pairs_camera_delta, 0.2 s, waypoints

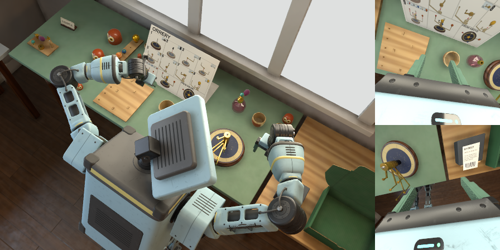R 333 131 1450, -3 48 88, 82 51 -25, 110. L -187 -209 1702, 16 16 97, 88 43 -21, 58. Base. Camera 1635, 2 -47 -88

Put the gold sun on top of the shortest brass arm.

R: position x=+0 y=+0 z=+0 rotation rx=+0.6 ry=+0.4 rz=-0.3 | L: position x=-85 y=-49 z=+24 rotation rx=-1.2 ry=-4.5 rz=-7.5 | base forward=+0 left=+0 turn_left=+0.0
